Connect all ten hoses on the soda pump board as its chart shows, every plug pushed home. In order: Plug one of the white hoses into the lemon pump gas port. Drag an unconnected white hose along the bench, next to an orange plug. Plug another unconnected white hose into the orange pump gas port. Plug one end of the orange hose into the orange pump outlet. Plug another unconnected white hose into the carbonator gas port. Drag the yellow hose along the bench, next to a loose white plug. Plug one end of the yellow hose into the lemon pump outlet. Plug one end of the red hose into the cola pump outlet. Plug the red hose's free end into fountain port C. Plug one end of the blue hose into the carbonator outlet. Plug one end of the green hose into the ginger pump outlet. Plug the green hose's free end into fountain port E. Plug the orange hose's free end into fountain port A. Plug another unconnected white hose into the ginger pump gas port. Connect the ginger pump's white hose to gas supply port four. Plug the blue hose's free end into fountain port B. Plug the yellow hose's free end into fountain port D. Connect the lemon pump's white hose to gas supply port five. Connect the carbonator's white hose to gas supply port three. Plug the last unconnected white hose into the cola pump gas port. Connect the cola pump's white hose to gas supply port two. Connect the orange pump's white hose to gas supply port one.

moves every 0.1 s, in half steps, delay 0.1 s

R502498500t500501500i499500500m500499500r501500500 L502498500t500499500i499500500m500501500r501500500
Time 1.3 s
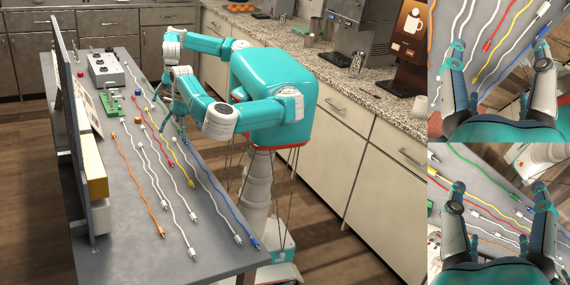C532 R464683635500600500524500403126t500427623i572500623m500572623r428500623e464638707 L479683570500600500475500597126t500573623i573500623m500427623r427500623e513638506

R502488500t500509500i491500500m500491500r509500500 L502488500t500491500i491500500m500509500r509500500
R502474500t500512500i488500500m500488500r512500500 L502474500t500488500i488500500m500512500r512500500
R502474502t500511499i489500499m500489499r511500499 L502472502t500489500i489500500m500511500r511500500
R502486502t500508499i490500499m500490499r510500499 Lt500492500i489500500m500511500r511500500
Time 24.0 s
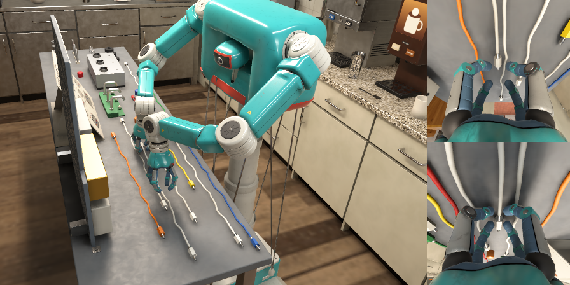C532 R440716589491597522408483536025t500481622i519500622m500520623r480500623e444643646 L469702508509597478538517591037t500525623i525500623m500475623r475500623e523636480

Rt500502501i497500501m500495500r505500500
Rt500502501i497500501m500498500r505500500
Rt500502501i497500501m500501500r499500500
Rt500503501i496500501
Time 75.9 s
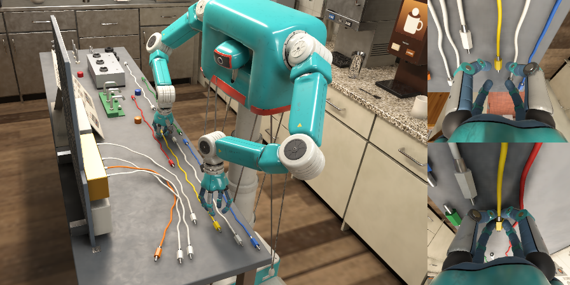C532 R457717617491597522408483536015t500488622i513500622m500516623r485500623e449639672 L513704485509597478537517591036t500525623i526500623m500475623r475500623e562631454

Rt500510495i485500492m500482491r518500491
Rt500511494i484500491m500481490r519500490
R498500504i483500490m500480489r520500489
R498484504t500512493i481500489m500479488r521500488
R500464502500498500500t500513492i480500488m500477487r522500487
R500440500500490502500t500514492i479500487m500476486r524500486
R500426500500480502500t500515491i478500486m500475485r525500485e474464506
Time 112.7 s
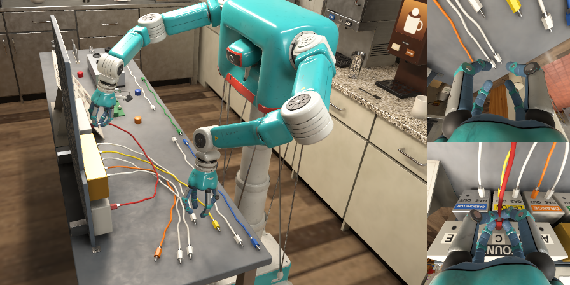C532 R407674558476596488468481407012t500491621i512500622m500517623r486500623e447608630 L499687464491597477590517541037t500525623i525500623m500475623r475500623e557598443

hold
R494498498
R490498494
R484496492
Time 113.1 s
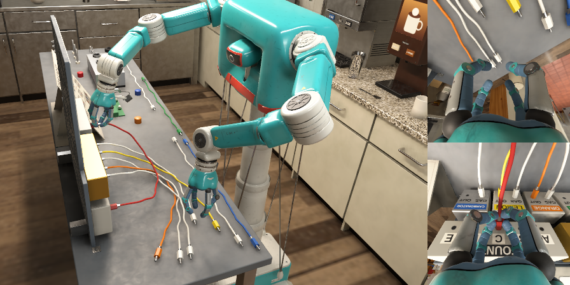C532 R406674558476596489468481407012t500491621i512500622m500517623r486500623e447608629 L500687465491597477590518541037t500525623i525500623m500475623r475500623e557598443

R480496490
R478496490
R478494490
R484496492
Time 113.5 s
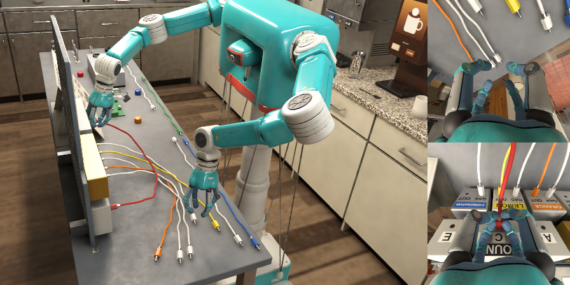C532 R405674558477597489468482407012t500491621i513500622m500516623r486500623e447608627 L500687465491597477590518541037t500525623i525500623m500475623r475500623e557598443

hold
hold
hold
R492498496t500519486i469500476m500466474r534500473
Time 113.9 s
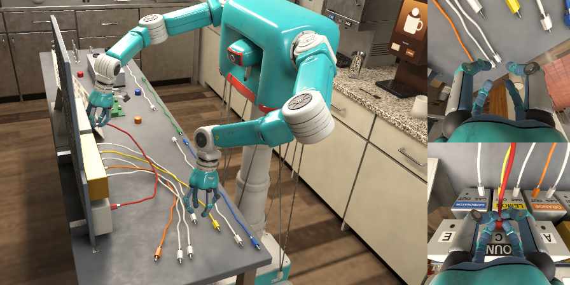C532 R405674558477597489468482407012t500491621i512500622m500516623r486500623e448608627 L500687465491597477590518541037t500525623i525500623m500475623r475500623e557598443

R498498498t500506494i484500489m500480487r519500487
R500498500t500490500i505500499m500501497r498500497
Rt500485502i512500501m500509500r489500500
R500496500t500484503i514500502m500510501r488500501
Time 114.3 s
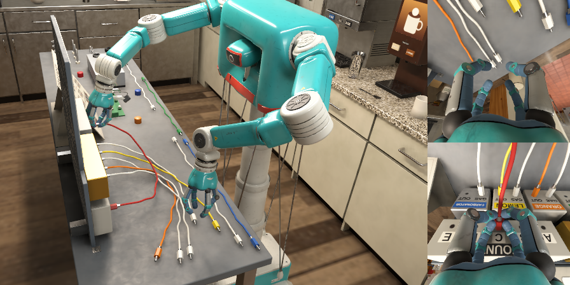C532 R405674558476596488468481407022t500483621i517500621m500519622r483500622e447608628 L499687464491597477590517541037t500525623i525500623m500475623r475500623e557598443

R502494500t500491502m500510501r489500501
R508480504t500497501i504500501m500504501e494484508
R516464510m500501500r494500500
R536452518500504500500t500501500m500499500r499500500
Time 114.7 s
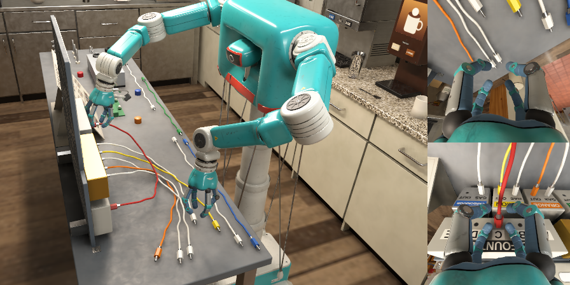C532 R406671558475596488469480407039t500474624i526500623m500527623r473500623e447606629 L499687464491597477590517541037t500525623i525500623m500475623r475500623e557598443

R554450525500512500500r502500501
R562470531500524500500r503500500
R566498535500532498500m500499500
R566516537502536498500
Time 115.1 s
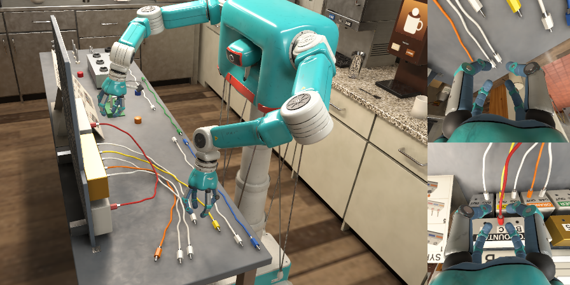C532 R417664563474596491457480412038t500475623i526500623m500526623r474500623e444602638 L499687465491597477590517541037t500525623i525500623m500475623r475500623e557598443

R564518537502538498500
R564518535500538498500e502516516
R562520535500538498500e502516514
R562524533500538498500
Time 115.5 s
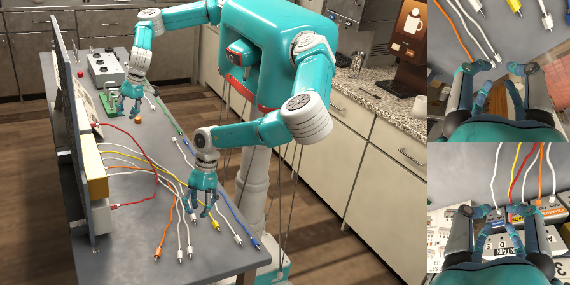C532 R431669571473596499434481427037t500475623i526500623m500525623r474500623e445606643 L499687464491597477590517541037t500525623i525500623m500475623r475500623e557598443

R562526533500538498500
R560528533500538500500
R560530533500538500500
R560532531500538498500
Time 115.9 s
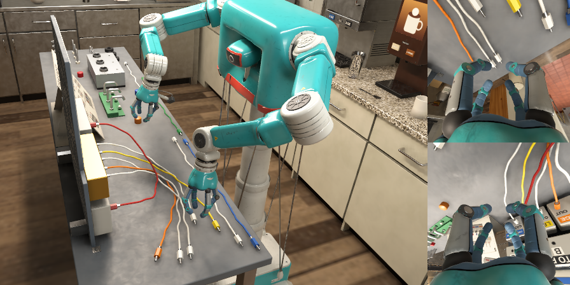C532 R444675579475597506416481449037t500475623i526500623m500525623r474500623e446612646 L499687464491597477590517541037t500525623i525500623m500475623r475500623e557598443

R556532531500538498500
R556534531500538500500
R556534531500538500500e518538508
R558536531500538498500e520538510
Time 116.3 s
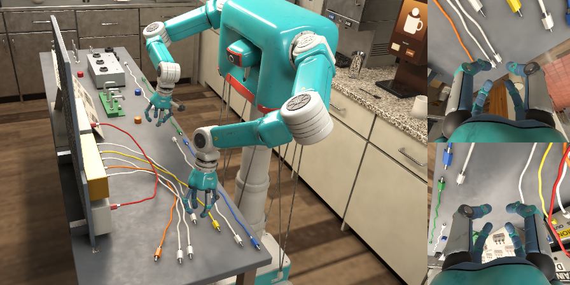C532 R457683586478597513405482475037t500475623i526500623m500525623r474500623e449621648 L499687464491597477590517541037t500525623i525500623m500475623r475500623e557598443

R556536531500536498500
R556536531500536500500
R556534531500538500500
R558534531500538500500
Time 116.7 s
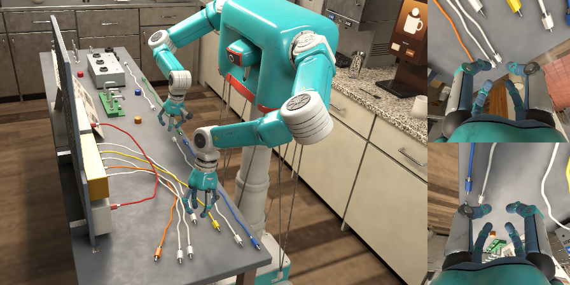C532 R469692592483597518402482502037t500475623i526500623m500525623r474500623e454630650 L499687464491597477590517541037t500525623i525500623m500475623r475500623e557598443

R556534531500536498500
R550530527500532498500
R542526523500528500500
R530518518500520500500e516518512
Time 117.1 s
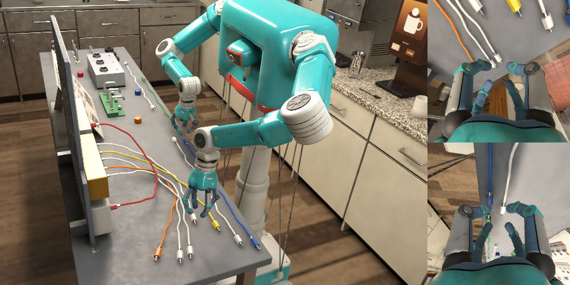C532 R480699599489597522405483528037t500475623i526500623m500525623r474500623e462639654 L499687465491597477590517541037t500525623i525500623m500475623r475500623e557598443

R520510512500514500500
R512504506
hold
hold
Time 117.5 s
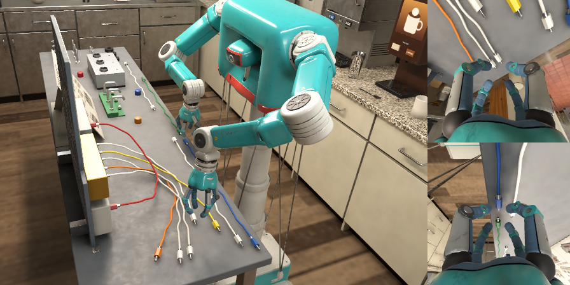C532 R484702601491597523408483536037t500475623i526500623m500525623r474500623e464642656 L499687464491597477590517541037t500525623i525500623m500475623r475500623e557598443

hold
hold
hold
R498498500
